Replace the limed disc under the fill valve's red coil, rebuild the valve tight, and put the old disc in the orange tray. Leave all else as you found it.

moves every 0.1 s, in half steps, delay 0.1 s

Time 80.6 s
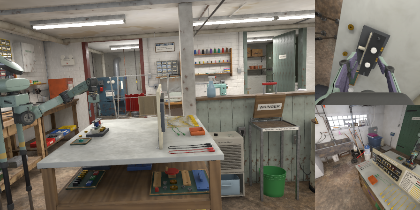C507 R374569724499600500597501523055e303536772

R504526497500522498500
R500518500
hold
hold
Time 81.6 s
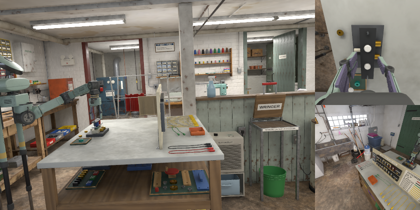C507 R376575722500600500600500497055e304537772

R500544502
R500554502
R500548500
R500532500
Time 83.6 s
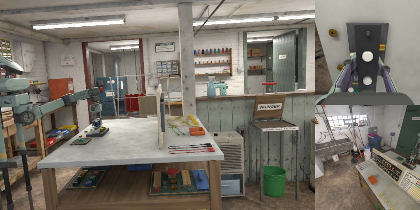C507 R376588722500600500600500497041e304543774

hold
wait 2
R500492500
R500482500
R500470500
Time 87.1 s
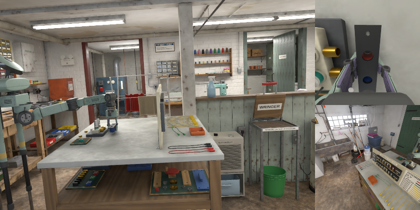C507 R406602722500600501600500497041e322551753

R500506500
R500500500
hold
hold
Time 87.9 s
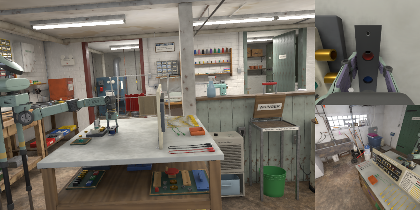C507 R406604721500600500600500496053e322552754

hold
hold
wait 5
R500488500
R500472500
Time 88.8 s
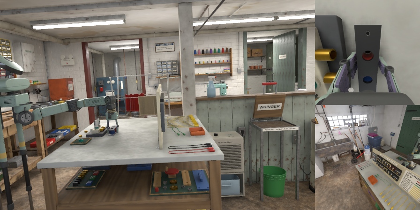C507 R406604721500600500600500497054e322552754

R500454500
R500444500
R500438500
R500438498
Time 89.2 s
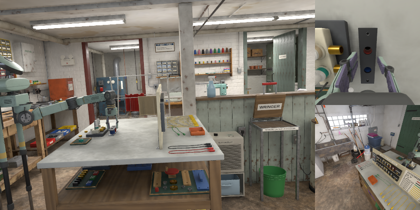C507 R406594722500600500600500497054e322548753

R500438500
R498440500
R484438504
R467442509
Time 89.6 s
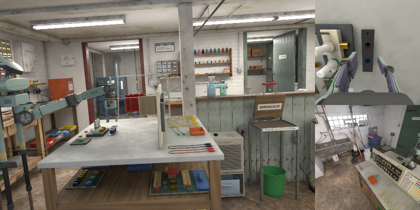C507 R405581721500600500600500497054e322542749

R442454518
R418466523
R409472527
R409474527
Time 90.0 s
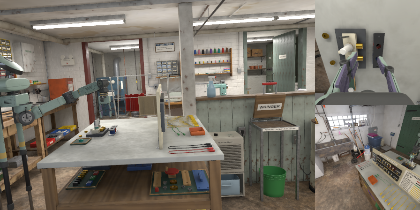C507 R391571725501600500600499497054e314536759

R424490521
R444508516
R471522508
R488526504
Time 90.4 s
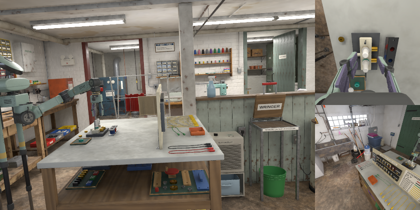C507 R377570729501600500600499497054e302534772

R496520501
hold
hold
hold
hold
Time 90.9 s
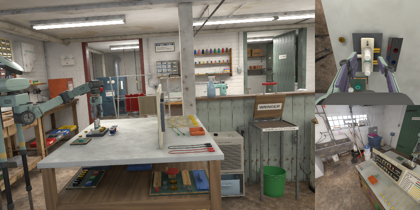C507 R376573729500600500600500497054e301536774

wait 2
R500508500500500500476
R500520500
R500534500
R502540500
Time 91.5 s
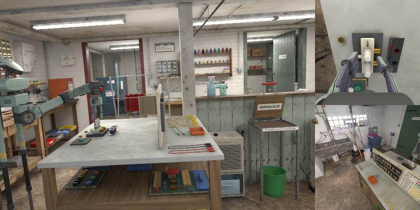C507 R376576729500600500600500497046e301537774

R500534500
R500526500
R500512500
hold
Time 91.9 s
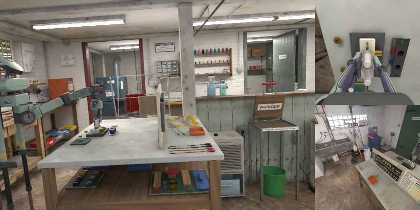C507 R376583729500600500600500496030e301540776

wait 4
R500500500500500500484
hold
hold
hold
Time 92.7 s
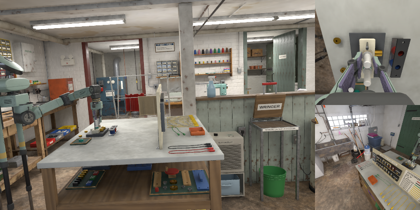C507 R376583729500600500600500497025e301541776

hold
hold
R500500500500500500495
hold
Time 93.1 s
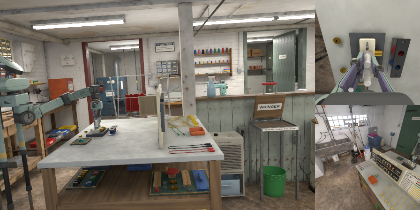C507 R376583729500600500600500497018e301541776

hold
hold
hold
R500488500
R500476500
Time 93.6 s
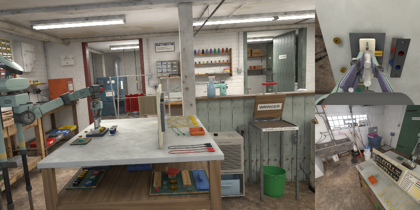C507 R376583729500600500600500497018e301541776

R500464500
R500460500
R500458500
R498458500
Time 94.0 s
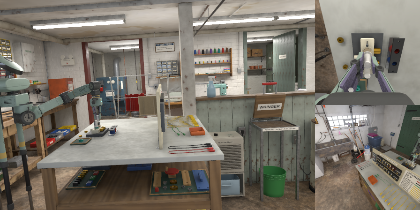C507 R376575730500600500600500497018e301537775

R494460497
R483466496
R464490491
R446516487
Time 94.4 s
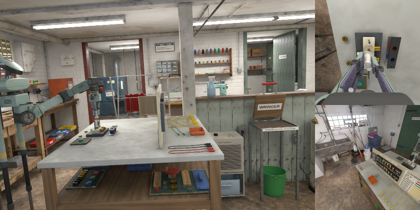C507 R374567729500600500600500497018e300533773

R429538483
R421548483
R421556481
R431560483
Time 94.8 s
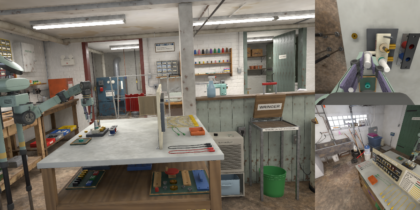C507 R358576725501600501600499496018e292535781

R454572488
R477582495
R492574499
R498560500
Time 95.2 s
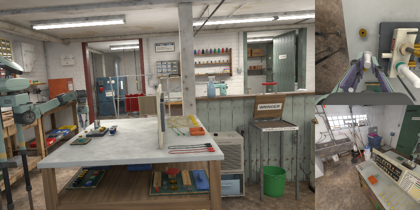C507 R350592723500600500600500497018e287542786

R500538500
R500522500
hold
hold
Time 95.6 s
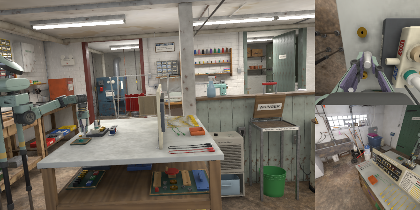C507 R350599723500600500600500497018e287547787

hold
R500500500500500500513
hold
hold
hold
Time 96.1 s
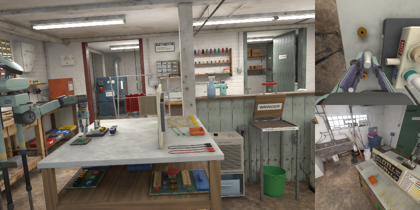C507 R350599723500600500600500497022e287547787

hold
hold
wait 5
R500486500
R500470500e502496498
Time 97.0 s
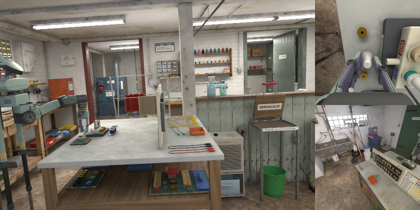C507 R350599723500600500600500497031e287547787

R500454500e503486494
R500444500
R506436501
R519434503
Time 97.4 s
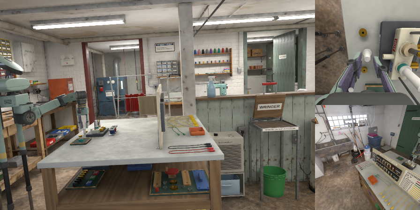C507 R350590723500600500600500497031e287544787

R546442510
R571454517
R586462521
R588468522
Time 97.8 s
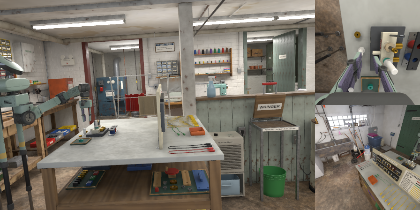C507 R359577725500600500600500497031e292538782

R575482518
R554502513
R533518508
R515526504
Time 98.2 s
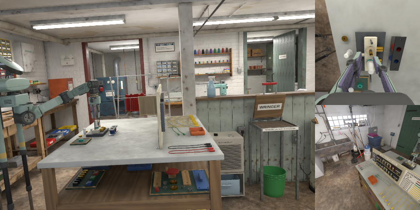C507 R374573729499600500600501496031e301537774

R504520501
hold
R500502500500500500500
hold
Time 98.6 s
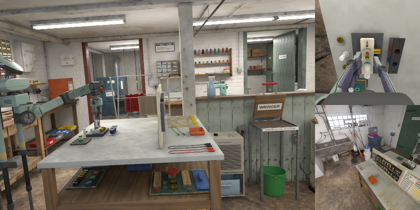C507 R376577729500600500600500497031e301538774

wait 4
R500508500500500500493
R500520500
R500534500
R500540500
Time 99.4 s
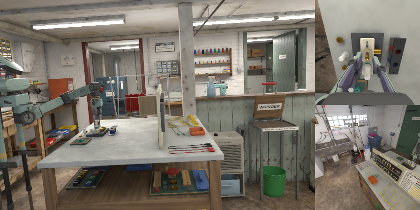C507 R376579729500600500600500497024e301539775

R500534500
R500524500
R500512500
R500504500
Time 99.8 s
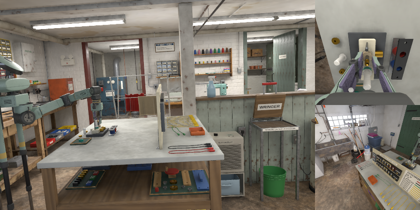C507 R376586729500600500600500496024e301543776

hold
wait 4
R500500500500500500484
hold
hold
